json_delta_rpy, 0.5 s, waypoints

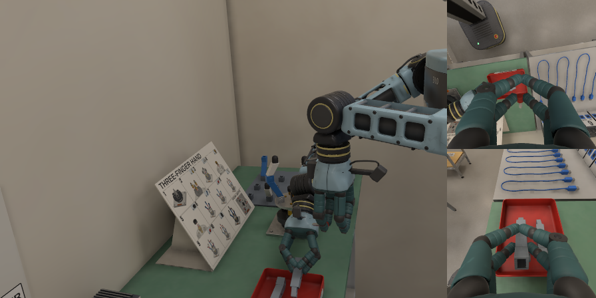R 467 207 91, 12 74 -67, 99 -17 0, 0, tips 19 -9 128, 19 3 127, -19 15 131, -19 -16 131. L 384 360 289, -1 0 -100, 33 94 0, 0, tips 19 5 130, 19 -5 130, -19 -14 131, -19 9 131. Base. Camera 425 1075 674, 21 -93 -29, -98 -19 -10

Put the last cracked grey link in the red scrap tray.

{"right": {"position": {"x": -1.2, "y": 1.2, "z": -38.3}, "rotation": {"roll": 0.0, "pitch": -0.1, "yaw": -0.1}, "thumb": {"thumb_x": 0.0, "thumb_y": 4.2, "thumb_z": -1.7}, "index": {"index_x": 0.0, "index_y": -6.4, "index_z": -3.1}, "middle": {"middle_x": 0.0, "middle_y": -19.5, "middle_z": -8.7}, "ring": {"ring_x": 0.0, "ring_y": 19.2, "ring_z": -8.6}}, "left": {"position": {"x": -0.1, "y": 0.0, "z": 0.0}, "thumb": {"thumb_x": 0.0, "thumb_y": -9.8, "thumb_z": -5.0}, "index": {"index_x": 0.0, "index_y": 15.5, "index_z": -9.0}, "middle": {"middle_x": 0.0, "middle_y": 19.0, "middle_z": -8.7}, "ring": {"ring_x": 0.0, "ring_y": -19.8, "ring_z": -10.3}}, "base": {"forward": 0.0, "left": 0.1, "turn_left": 0.0}}
